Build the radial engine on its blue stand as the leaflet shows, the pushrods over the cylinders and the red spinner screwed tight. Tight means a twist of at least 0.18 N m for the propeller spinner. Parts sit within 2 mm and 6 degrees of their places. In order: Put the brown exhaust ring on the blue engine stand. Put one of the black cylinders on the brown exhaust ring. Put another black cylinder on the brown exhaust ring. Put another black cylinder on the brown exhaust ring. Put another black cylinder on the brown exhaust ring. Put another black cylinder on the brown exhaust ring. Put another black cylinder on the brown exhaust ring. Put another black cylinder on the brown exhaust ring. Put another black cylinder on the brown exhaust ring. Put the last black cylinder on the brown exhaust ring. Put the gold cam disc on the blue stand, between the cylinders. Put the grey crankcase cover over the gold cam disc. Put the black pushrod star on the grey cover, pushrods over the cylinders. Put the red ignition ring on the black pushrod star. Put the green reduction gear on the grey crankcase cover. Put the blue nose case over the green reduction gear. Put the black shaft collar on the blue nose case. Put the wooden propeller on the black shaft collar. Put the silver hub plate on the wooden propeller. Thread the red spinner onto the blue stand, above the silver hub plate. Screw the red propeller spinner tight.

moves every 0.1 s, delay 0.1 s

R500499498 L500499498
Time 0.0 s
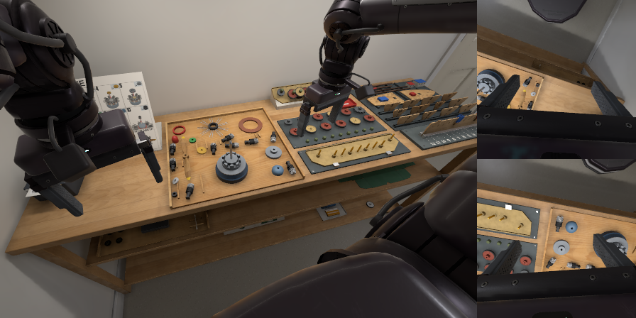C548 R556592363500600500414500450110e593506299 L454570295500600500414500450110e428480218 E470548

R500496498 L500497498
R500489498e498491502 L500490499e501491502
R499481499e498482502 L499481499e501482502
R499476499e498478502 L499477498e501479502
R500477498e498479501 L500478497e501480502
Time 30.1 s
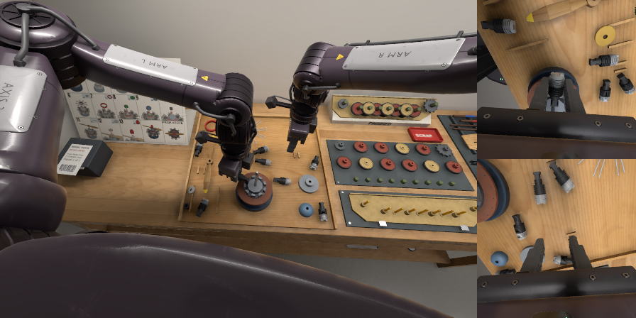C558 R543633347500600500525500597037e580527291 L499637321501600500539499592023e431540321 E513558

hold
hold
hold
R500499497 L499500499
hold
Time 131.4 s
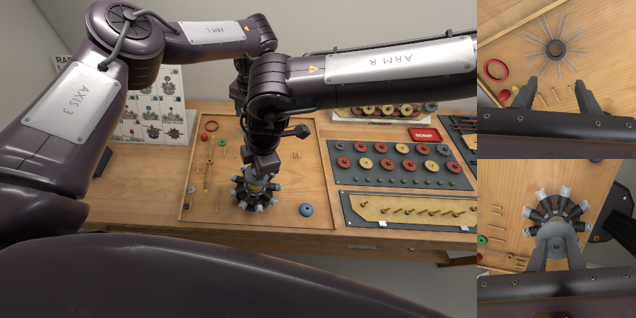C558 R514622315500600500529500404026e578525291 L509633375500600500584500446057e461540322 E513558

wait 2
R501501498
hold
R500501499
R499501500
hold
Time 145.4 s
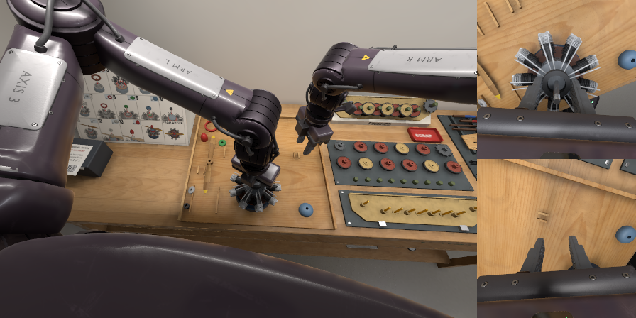C558 R553634344500600500529500404036e590530288 L514634315508599513584500446042e444534322 E513558

L500505499
L500504499
L500502499
hold
hold
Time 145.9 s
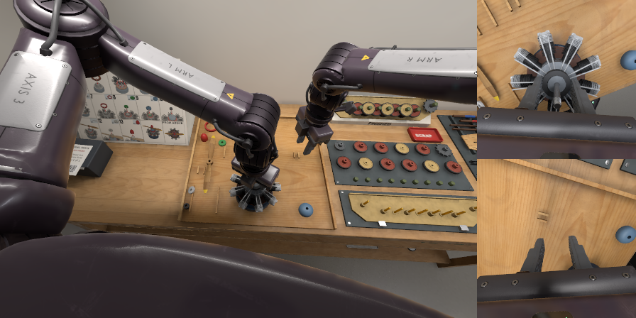C558 R553634344500600500529500404036e590530288 L513637315508599513584500446042e444535322 E513558

L500499498500500500511
hold
hold
hold
hold
hold
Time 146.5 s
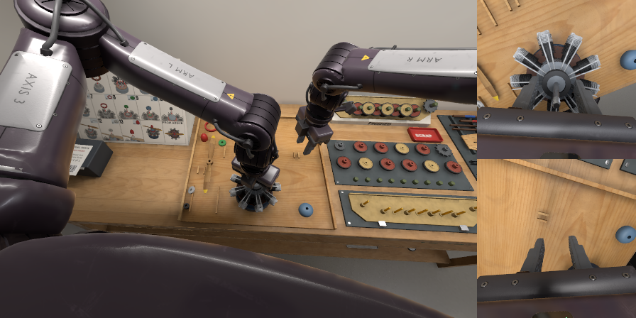C558 R553634344500600500529500404036e590530288 L514636315508599513584500446053e444535322 E513558

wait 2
L499488502500499500517
L498477507500497500500
L497473516500494500500
L496476524499491500500
L494486534499488500500
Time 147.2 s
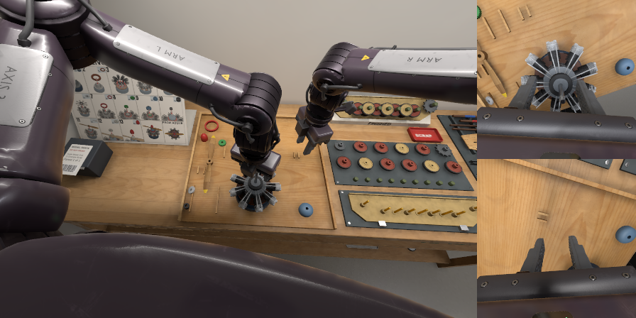C558 R553633344500600500529500404036e590530288 L513626322507599513589500454070e440530321 E513558

L492498540499486500500
L489508543499484501500
L488515544500484501500e502508502
L485518542500484500500
L483517541501483500500
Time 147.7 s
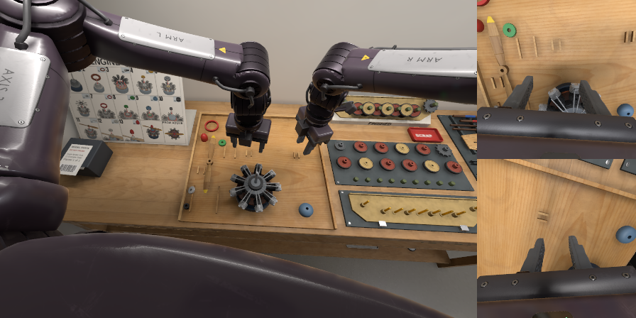C558 R553633344500600500529500404036e590530287 L507631346503599513598500482070e438533321 E513558

L480517540501483500500
L477517539501483500500
L474518538501483500500
L473517536501484500500
L470517534501484500500
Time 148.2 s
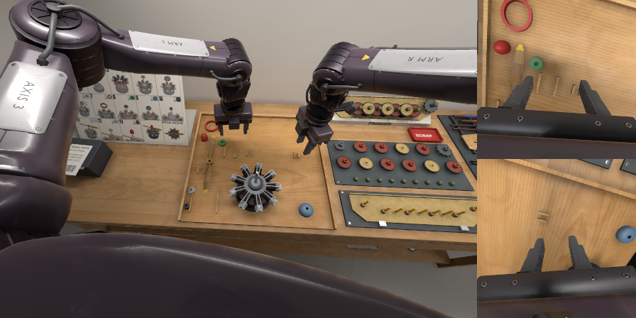C558 R553633344500600500529500404036e590530287 L494641368498599513599500515070e438541322 E513558

L469517532501484500500
L468517530501484500500
L470516528502486501500
L475514522502489501500
L482511514501492500500
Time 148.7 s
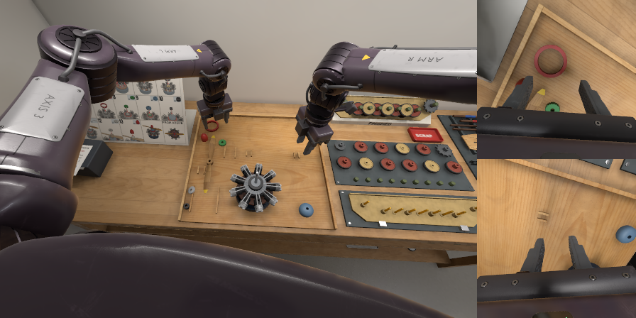C558 R553633344500600500529500404036e590530287 L477651385493599514591500541070e439549323 E513558

L490505506501495500500
L497501501
hold
hold
hold
hold
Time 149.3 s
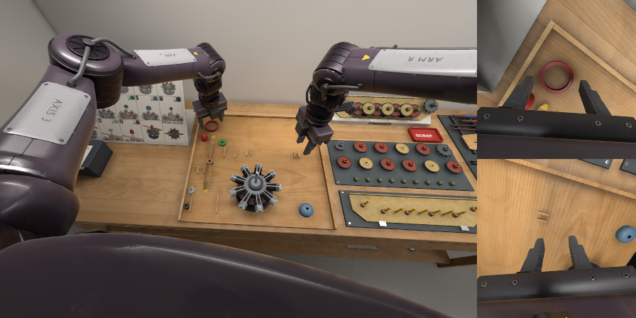C558 R553633344500600500529500404036e590530287 L475653387493599514589500545070e440551323 E513558

L500503498
L500507498
L500510499
L500511500
L500506499
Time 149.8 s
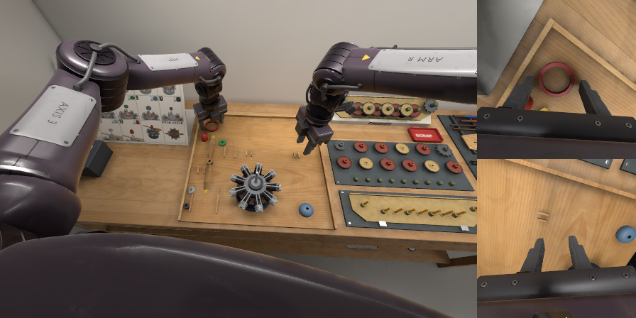C558 R553633344500600500529500404036e590530287 L475657387493599514589500545070e442554323 E513558

hold
hold
L499499498500500500471
hold
L500499498
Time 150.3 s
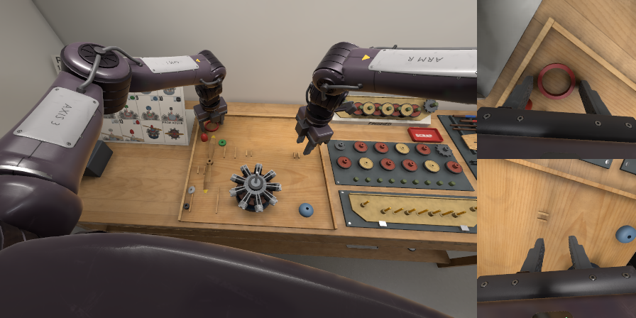C558 R553633344500600500529500404036e590530287 L475658387493599514589500545066e442554323 E513558

hold
hold
hold
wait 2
L503490492e500492500
L508480484
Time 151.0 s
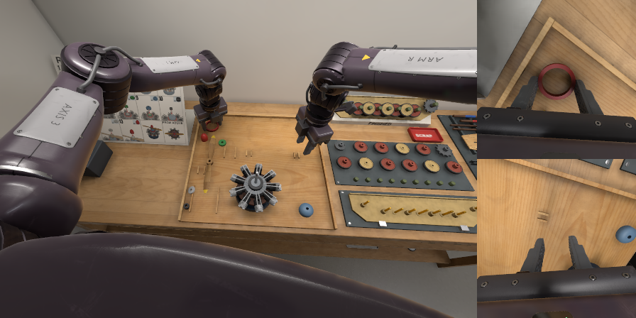C558 R553633344500600500529500404036e590530287 L475657387493599514589500545056e441552323 E513558

L512474475
L516473468
L519473463
L520475461
L521477461
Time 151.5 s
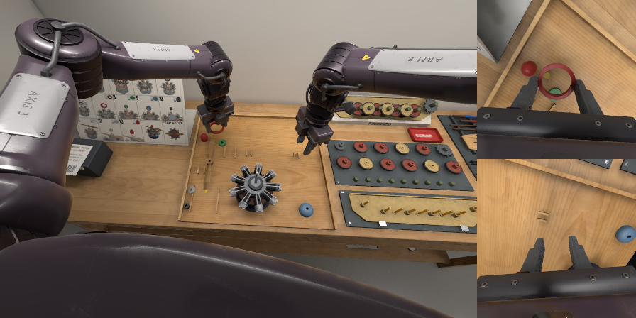C558 R553633344500600500529500404036e590530287 L483643371493599515589500545056e433543322 E513558

L522477460
L521477460e506487500
L521476460e511477499
L522477459e517471498
L522477459e519469496
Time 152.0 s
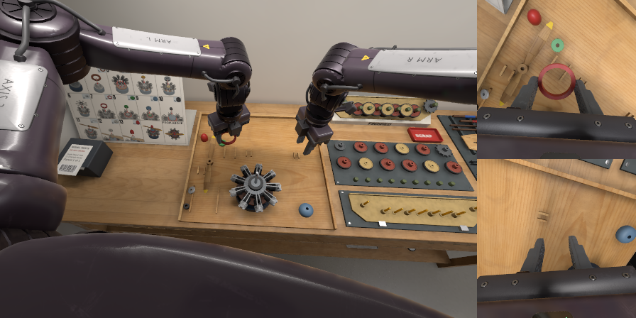C558 R553634344500600500529500404036e590530287 L495630350493599515589500545056e436532321 E513558

L521477460e519470495
L521478460e521471493
L521480460e522476493
L520483460e523479492
L520490462e524486494
